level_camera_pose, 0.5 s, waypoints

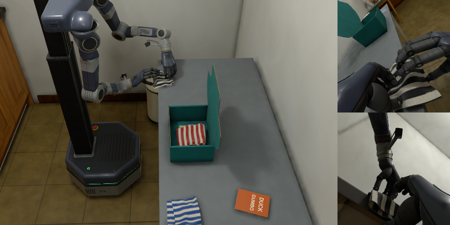R -83 1232 1583, 96 28 8, 28 -96 2, 80, tips 15 0 124, 21 95 125, 4 95 125, -12 95 121, -27 95 107. L -21 1226 1603, 1 100 -3, -22 3 98, 27, tips 15 -26 124, 21 -67 125, 4 -68 125, -12 -62 122, -28 -64 109. Base. Camera 2044, 0 69 72, 100 0 0
R479808646596528508528404502080t500500500i500500500m500500500r500500500l500500500 L495807651501600497478503598027t500500500i500500500m500500500r500500500l500500500 B500500500

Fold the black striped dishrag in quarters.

R482808646595530508529404503075t500502500i501497500m500497500r500498500l500498501 L495807651501600497479503598026t500500499r500499500
